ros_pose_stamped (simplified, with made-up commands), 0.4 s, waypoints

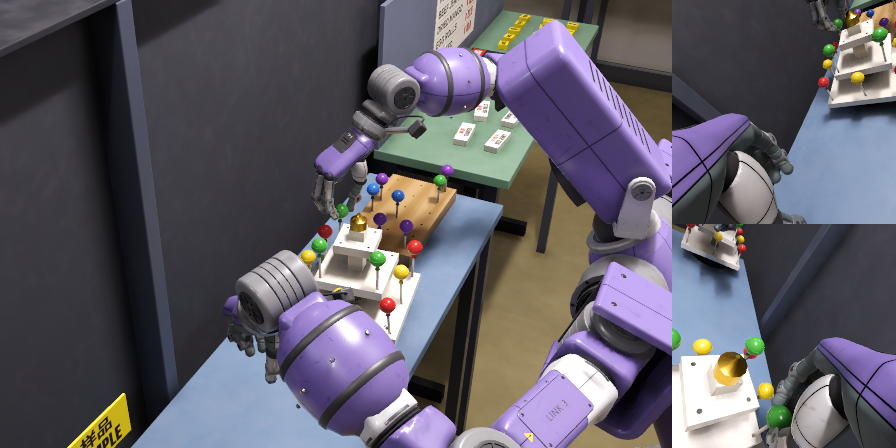R 574 -49 195, 0 0 -100, 57 82 0, 19, tips 14 29 124, 23 63 125, 7 63 125, -11 43 55. L 489 360 216, 0 0 -100, -77 64 0, 42, tips 15 -18 124, 24 -75 126, 6 -75 126, -10 -41 66. Camera 50 1063 980, 36 -75 -55, -90 -44 2
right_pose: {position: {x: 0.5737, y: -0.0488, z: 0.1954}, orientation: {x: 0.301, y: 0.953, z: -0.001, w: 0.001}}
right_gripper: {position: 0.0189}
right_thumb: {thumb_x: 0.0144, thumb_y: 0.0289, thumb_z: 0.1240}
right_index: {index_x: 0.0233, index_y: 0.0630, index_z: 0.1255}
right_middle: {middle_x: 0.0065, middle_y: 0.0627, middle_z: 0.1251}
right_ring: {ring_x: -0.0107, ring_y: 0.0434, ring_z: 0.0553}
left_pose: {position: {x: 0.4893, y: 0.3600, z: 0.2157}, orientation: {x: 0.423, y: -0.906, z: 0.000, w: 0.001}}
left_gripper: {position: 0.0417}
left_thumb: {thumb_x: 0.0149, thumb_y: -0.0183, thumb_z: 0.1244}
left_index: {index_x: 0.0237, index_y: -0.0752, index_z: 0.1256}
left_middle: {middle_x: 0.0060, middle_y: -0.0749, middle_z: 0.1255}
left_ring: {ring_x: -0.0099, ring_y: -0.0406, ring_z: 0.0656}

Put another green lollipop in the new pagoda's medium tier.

right_pose: {position: {x: 0.5781, y: -0.0457, z: 0.1913}, orientation: {x: 0.301, y: 0.953, z: -0.011, w: -0.014}}
right_gripper: {position: 0.0040}
right_thumb: {thumb_x: 0.0159, thumb_y: 0.0371, thumb_z: 0.1221}
right_index: {index_x: 0.0226, index_y: 0.0590, index_z: 0.1244}
right_middle: {middle_x: 0.0065, middle_y: 0.0594, middle_z: 0.1239}
right_ring: {ring_x: -0.0108, ring_y: 0.0434, ring_z: 0.0552}
left_pose: {position: {x: 0.4894, y: 0.3600, z: 0.2156}, orientation: {x: 0.423, y: -0.906, z: 0.000, w: 0.001}}
left_gripper: {position: 0.0422}
left_thumb: {thumb_x: 0.0148, thumb_y: -0.0179, thumb_z: 0.1245}
left_index: {index_x: 0.0238, index_y: -0.0756, index_z: 0.1255}
left_middle: {middle_x: 0.0059, middle_y: -0.0749, middle_z: 0.1255}
left_ring: {ring_x: -0.0099, ring_y: -0.0410, ring_z: 0.0654}
